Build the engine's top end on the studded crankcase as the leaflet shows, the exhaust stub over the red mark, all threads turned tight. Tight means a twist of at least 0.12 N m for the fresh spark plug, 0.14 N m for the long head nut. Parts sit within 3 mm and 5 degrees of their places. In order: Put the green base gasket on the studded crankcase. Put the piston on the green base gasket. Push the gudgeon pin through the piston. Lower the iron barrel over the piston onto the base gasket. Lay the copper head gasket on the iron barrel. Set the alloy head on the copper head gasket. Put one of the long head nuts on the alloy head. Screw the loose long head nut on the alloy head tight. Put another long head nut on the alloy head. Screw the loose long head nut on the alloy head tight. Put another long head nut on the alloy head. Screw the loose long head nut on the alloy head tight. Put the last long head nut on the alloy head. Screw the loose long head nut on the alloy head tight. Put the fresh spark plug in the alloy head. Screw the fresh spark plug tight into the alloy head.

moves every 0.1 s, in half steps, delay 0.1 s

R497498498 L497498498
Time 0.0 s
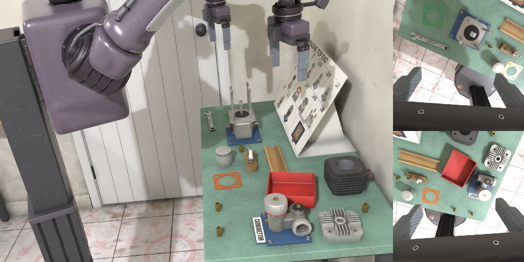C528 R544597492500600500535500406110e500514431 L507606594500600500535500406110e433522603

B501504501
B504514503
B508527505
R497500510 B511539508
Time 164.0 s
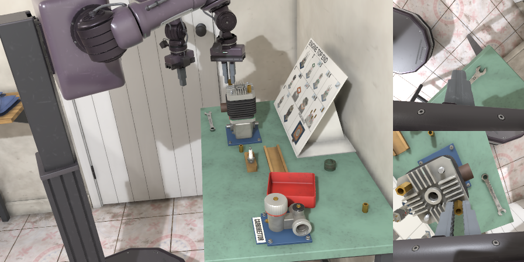C528 R513640595500600500415500553012e502547525 L469655639500600500578500562000e411551668

R503500500500608500500e498504506
R503500500501610498500e498498503
R503500500501610498500e500502500
R504500498501608498500e499502504
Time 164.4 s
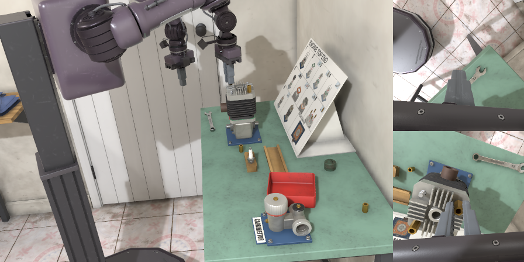C528 R513640595499600500482500598012e502547525 L469655639500600500578500562000e411551668

R504500498500610500500e499504504
R504500498500610500500e498504506
R502500497500610500500e498502506
R504500495498610499500e497502508
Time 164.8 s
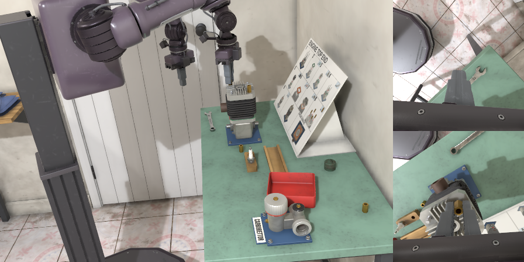C528 R513640595499600501568500573012e502547525 L469655639500600500578500562000e411551668

R504500495498608499500e498500503
R504500495500608500500e497500508
R502500494500610500500e498502506
R502500494500610500500e498504506
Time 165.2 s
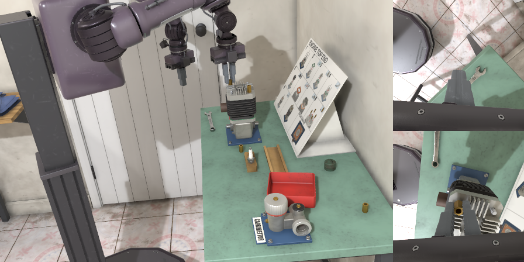C528 R513640596500600501600500509012e502547525 L469655639500600500578500562000e411551668

R501500496499608502500e498506506
R499500494499598502500e498504506
R499500494500584500500
R499500494500562500500
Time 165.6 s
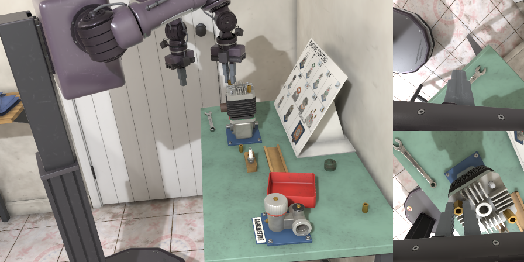C528 R513640595500600501580500440012e503548525 L469655639500600500578500562000e411551668

R499500494500540500500
R499500494500520500500
hold
hold
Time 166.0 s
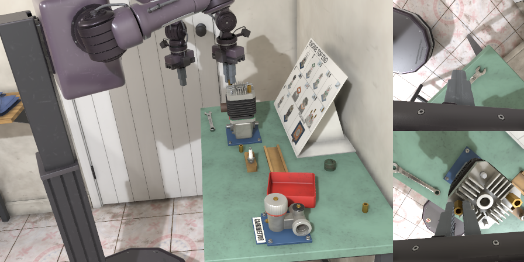C528 R513640595500600501567500426012e503550524 L469655639500600500578500562000e411551668

R498500496500498500511
R498500496500494500500
R498500496500490500500e495492506
R498500496500484500500
R497498498500464500500
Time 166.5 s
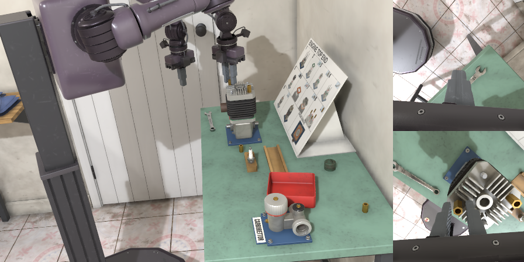C528 R513641595500600500571500429023e503548524 L469655639500600500578500562000e411551668

R498496499500442500500
R500498497500416500500
R498498496500394500500e488476513
R498498496501386498500
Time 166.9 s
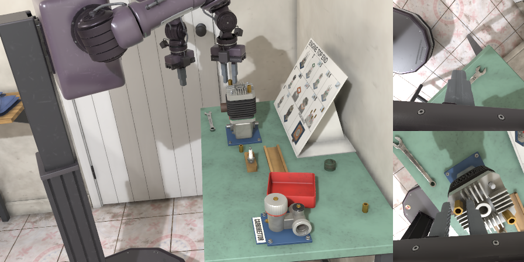C528 R513641595500600500596500474023e501544526 L469655639500600500578500562000e411551668

R500498497501384498500e484470515
R500498497500382500500
R500498497500382500500
R497500498500384500500e478470516
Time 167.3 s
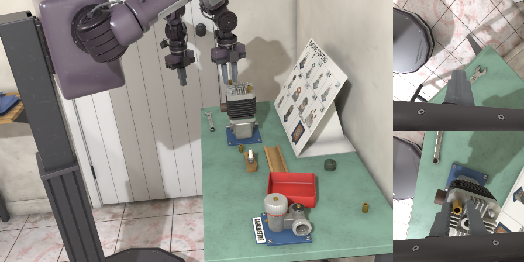C528 R513640595500600500574500567023e498538528 L469655639500600500578500562000e411551668

R498498496501384498500
R498498496501384498500e489486509
R498498496500384500500e498502506
R500500497500384500500e501508506
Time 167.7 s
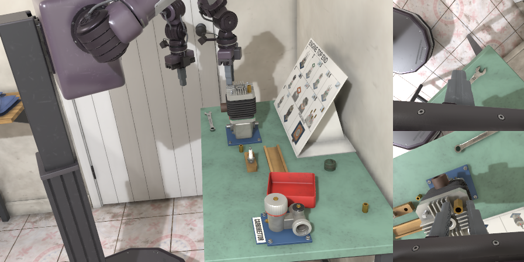C528 R513640595500600500506500600023e495533529 L469655639500600500578500562000e411551668

R500500497500384500500e500506503
R500498497500382500500e500506503
R500496497500382500500e502506501
R498498496501384498500e502506501
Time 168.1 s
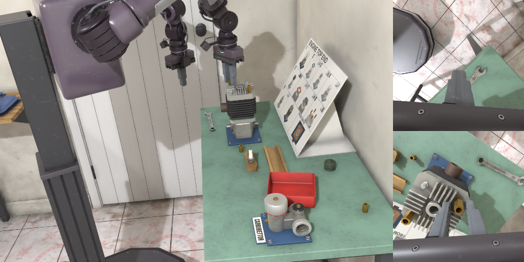C528 R513640595500600500426500567023e495534529 L469655639500600500578500562000e411551668

R497500498503384500500e500504503
R498498499500382500500e498504506
R500498497500382500500e498504506
R498500496500384500500e498502506
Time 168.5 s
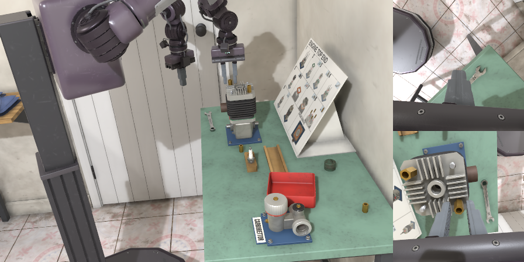C528 R513640595500600500401500485023e495533529 L469655639500600500578500562000e411551668

R498498496500386500500e499504504
R498498496500396500500e503510502
R500500497500410500500e504512501
R500498497501432498500
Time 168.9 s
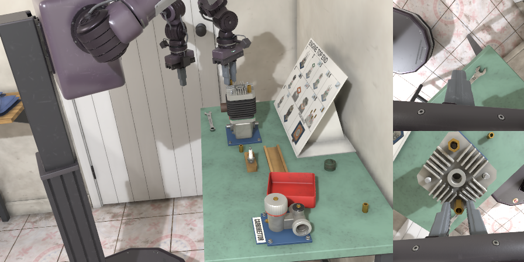C528 R513640595500600500444500417023e496534529 L469655639500600500578500562000e411551668

R500498497500456500500
R498498496500478500500
hold
hold
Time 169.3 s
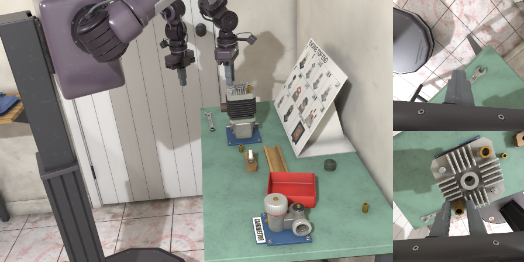C528 R513640595500600500470500405023e495533529 L469655639500600500578500562000e411551668

hold
R500498497500502500477
R498498499500504500500
R497500498500508500500
R498500496500516500500
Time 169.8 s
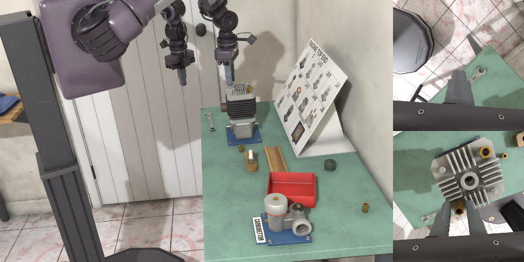C528 R513640595500600500467500405023e495533530 L469655639500600500578500562000e411551668

R498498496500536500500
R500498497502558501500
R500498497502584501500
R500498497500606500500
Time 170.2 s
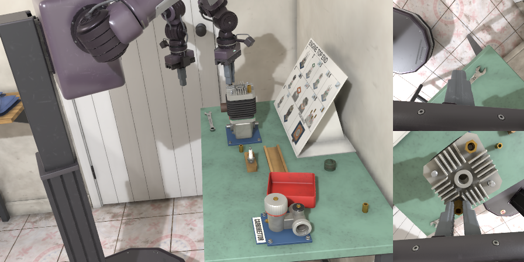C528 R513641595499600500437500422012e497537528 L469655639500600500578500562000e411551668

R500498497500616500500
R500498497500616500500
R501498498500616500500
R501498498500618500500
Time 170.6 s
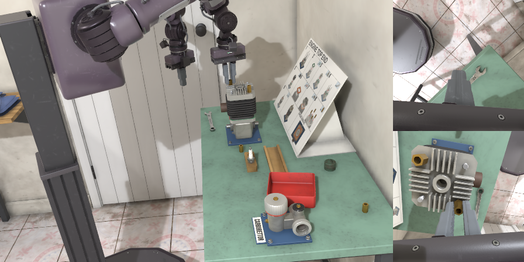C528 R513641595500600500400500497012e501544526 L469655639500600500578500562000e411551668

R501498498500618500500e506528502
R501498498500616500500e502518504
R501498498500616500500e499506504
R501498498500616500500e498504506
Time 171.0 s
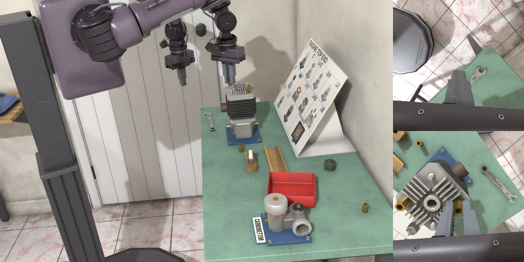C528 R513641595500600500435500576012e502548525 L469655639500600500578500562000e411551668

R501498498500616500500e497502508
R501498498500618500500e496496505
R502498497500618500500e496496505
R502498497500616500500e498502506
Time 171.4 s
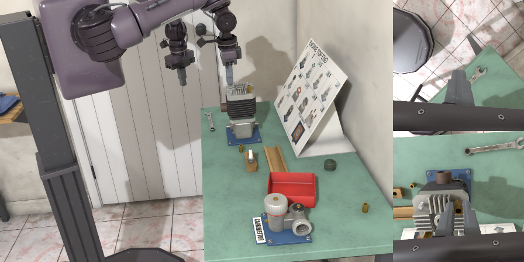C528 R513641595500600500519500598012e502547525 L469655639500600500578500562000e411551668

R502498497500616500500e498502506
R502498497500618500500e498498503
R501498496500618500500e499506504
R501498496500616500500e498504506
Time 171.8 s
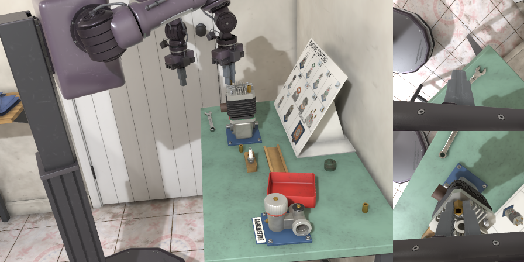C528 R513641595500600501588500547012e502548525 L469655639500600500578500562000e411551668

R501498496500616500500e497500508
R501498496500616500500e498502506
R501498496500604500500e497500508
R501498496500588500500e497502508
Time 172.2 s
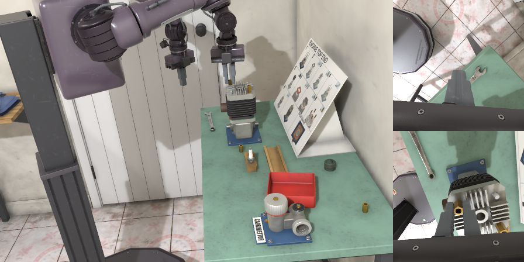C528 R513641595500600501593500463012e502548525 L469655639500600500578500562000e411551668

R500498497500566500500
R500498497500544500500
R500498497502522501500
R500498497500508500500
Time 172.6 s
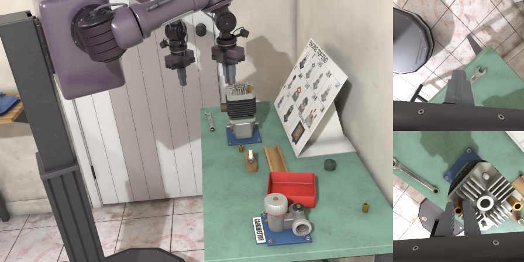C528 R513641595500600501567500426012e503549524 L469655639500600500578500562000e411551668

hold
hold
R500498497500496500511
R500498497500494500500
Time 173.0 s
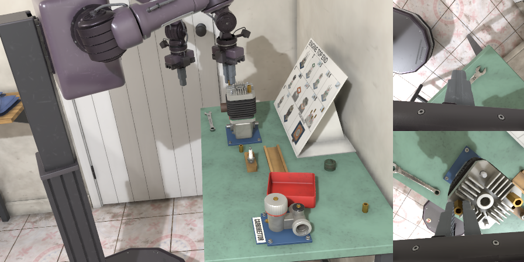C528 R513641595500600500567500425012e503549525 L469655639500600500578500562000e411551668

R500498497500490500500
R500498497500482500500
R498498496500464500500
R496498495500442500500
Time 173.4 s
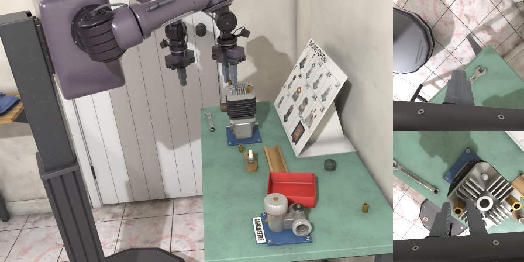C528 R514641595500600500574500433023e502548525 L469655639500600500578500562000e411551668

R497498498500414500500e489476512
R497498498500394500500
R498498496501386498500
R498500496501384498500e485472514
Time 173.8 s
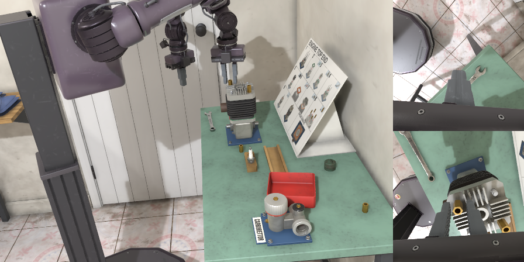C528 R513641595500600500600500495023e501543526 L469655639500600500578500562000e411551668

R500498497500382500500
R500498497500382500500e480470517
R498498496500384500500
R498498496500384500500
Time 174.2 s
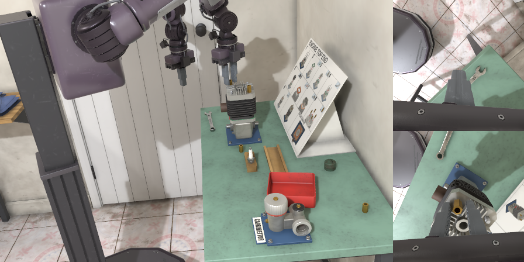C528 R513641595500600500566500575023e496535529 L469655639500600500578500562000e411551668

R500498497501384498500e491492509
R500498497503384500500e498500503
R500498497500384500500e499504504
R500498497500382500500e498504506
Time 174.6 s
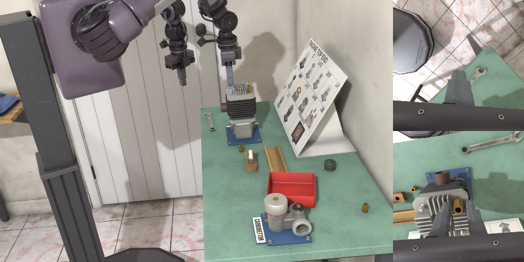C528 R513641595500600500484500599023e495533529 L469655639500600500578500562000e411551668

R497500498500382500500e499504504
R497500498501384498500e500504503
R497498498501384498500e500506503
R500498497500384500500e499506504
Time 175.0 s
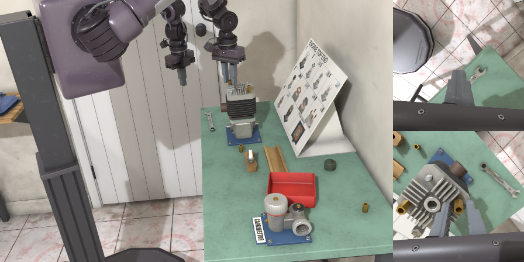C528 R513641595500600500413500549023e495533529 L469655639500600500578500562000e411551668

R501498496500384500500e500506503
R500498497500382500500e501508506
R498500496500382500500e500506503
R498498496500386500500e499502504
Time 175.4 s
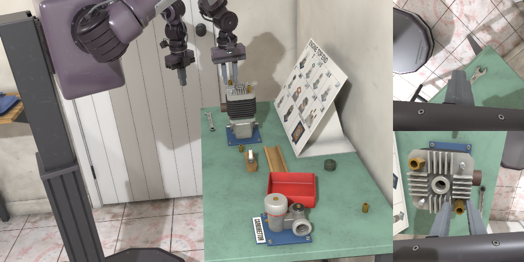C528 R513641595500600500407500463023e495534529 L469655639500600500578500562000e411551668

R498498496500396500500e503508502
R498498499500410500500e503510502
R500500497500434500500
R498498496500456500500
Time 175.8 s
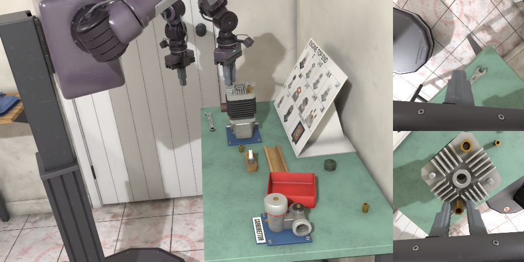C528 R513641595500600500456500410023e495534529 L469655639500600500578500562000e411551668

R498498496500478500500
hold
hold
R498500496502500501500
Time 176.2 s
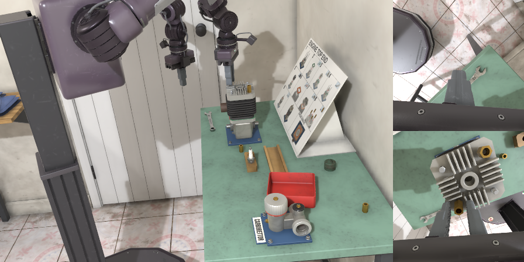C528 R513641595500600500469500405023e495533530 L469655639500600500578500562000e411551668

hold
hold
R498498499501502498477
R498498499501504498500
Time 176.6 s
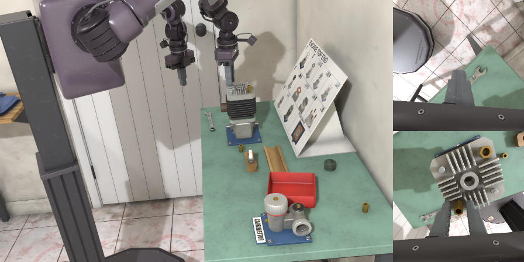C528 R513641595499600501469500405023e495533529 L469655639500600500578500562000e411551668

R500498497500508500500
R498498496500516500500
R500498497500536500500
R500498497500558500500
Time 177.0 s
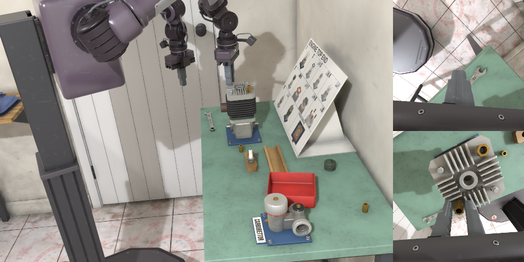C528 R513641595500600501459500409013e496534529 L469655639500600500578500562000e411551668

R500498497500584500500
R500498497500606500500
R500498497500616500500
R500498497500616500500
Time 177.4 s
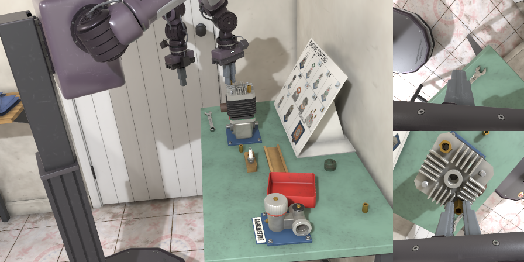C528 R513641595500600500411500455012e499540527 L469655639500600500578500562000e411551668

R501498498500616500500
R501498498502616501500
R501498498502616501500
R501498498500618500500e502514501
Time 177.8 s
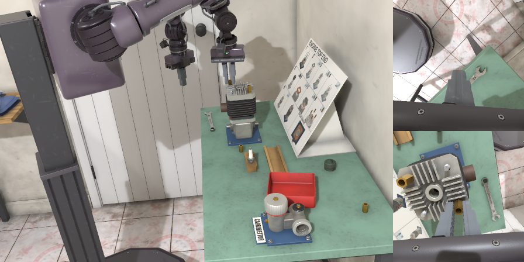C528 R513641595500600500409500541012e502548525 L469655639500600500578500562000e411551668

R501498498500618500500e496498505
R501498498500616500500e498504506
R501498498500616500500e499504504
R501498498500618500500e497500508
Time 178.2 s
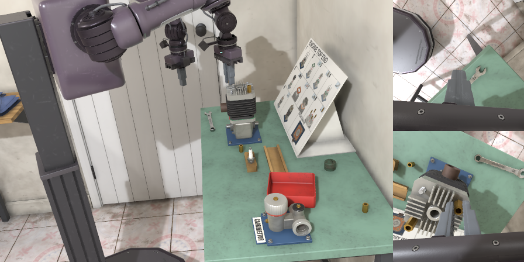C528 R513641595500600500474500597012e502548525 L469655639500600500578500562000e411551668

R502498497500618500500e497500508
R502498497500616500500e498504506
R502498497500616500500e498498503
R502498497500616500500e498498503
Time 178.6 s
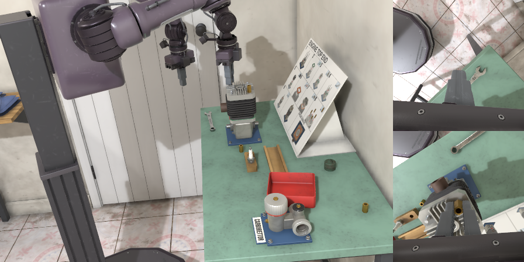C528 R513641595500600500559500581012e502548525 L469655639500600500578500562000e411551668

R501498496500616500500e498502506
R501498496500618500500e497500508
R501498496500618500500e498504506
R501498496499616502500e498504506
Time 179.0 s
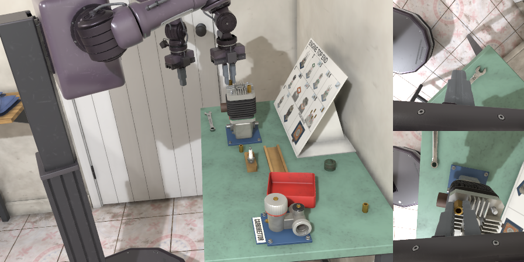C528 R513641595500600501600500505012e503548525 L469655639500600500578500562000e411551668

R501498496499604502500e497502508
R501498496500588500500e497500508
R500498497500566500500
R500498497500544500500
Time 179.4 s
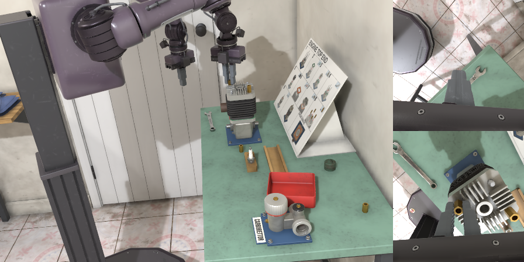C528 R513641595500600500577500437012e503548525 L469655639500600500578500562000e411551668

R500498497500522500500
R500498497500508500500
hold
hold
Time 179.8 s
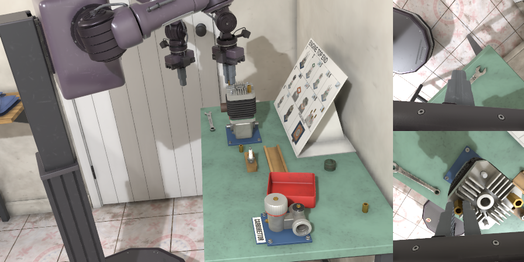C528 R513641595500600500567501425012e503549525 L469655639500600500578500562000e411551668

R500498497500496500511
R500498497500494500500
R500498497500490500500
R500498497500482500500
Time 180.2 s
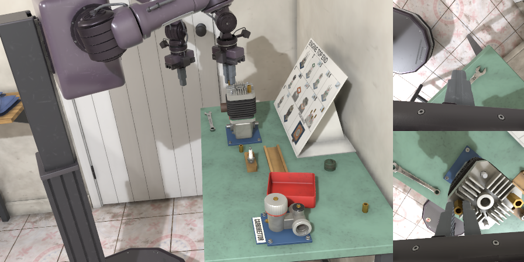C528 R513641595500600500569501428015e503549525 L469655639500600500578500562000e411551668

R500498497500464500500
R498498496501442498500e492480507
R496498495501414498500
R495498496500394500500
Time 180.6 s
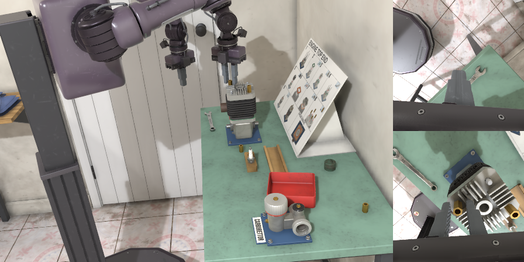C528 R514641595500600501589500454023e502545525 L469655639500600500578500562000e411551668

R497500498500384500500
R500500497500382500500e483472517
R500498497500384500500
R500496497501384498500e478466516
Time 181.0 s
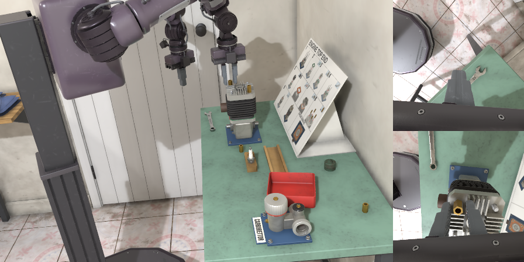C528 R513641595499600500592500539023e498539528 L469655639500600500578500562000e411551668

R498498496501384498500
R498498496500384500500e486484512
R498498496500384500500e495498506
R500498497501382498500e499504504
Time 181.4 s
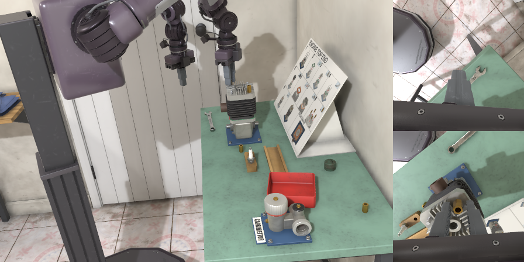C528 R513641595500600500528500596023e495534529 L469655639500600500578500562000e411551668

R500500497501382498500e499504504
R500498497500384500500e498502506
R497498498500384500500e498502506
R497498498500384500500e499504504
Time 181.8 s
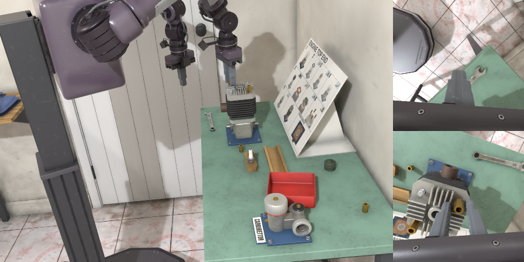C528 R513641595500600500443500582023e495533530 L469655639500600500578500562000e411551668

R498500496500382500500e499506504
R500500497500382500500e499506504
R500498497501384498500e499504504
R500498497503384500500e502504501
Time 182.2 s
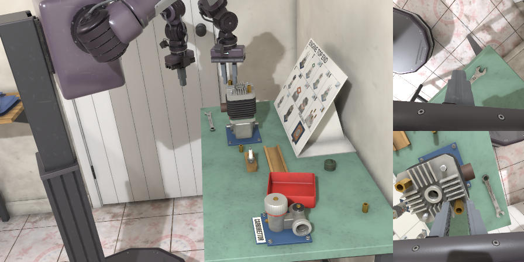C528 R513641595500600500400500507023e495534530 L469655639500600500578500562000e411551668

R498498496500382500500e500506503
R498498496500384500500e501508506
R498498499500396500500e503512502
R500498497500412500500
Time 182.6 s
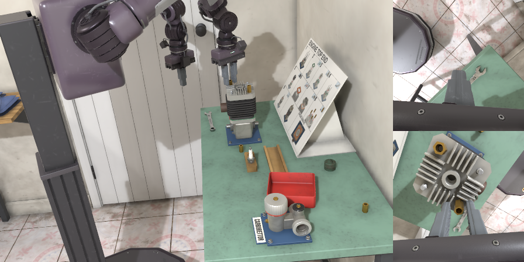C528 R513641595500600500431500428023e496534529 L469655639500600500578500562000e411551668

R498500496500434500500
R498498496500456500500e495498506
R498498496500478500500
hold
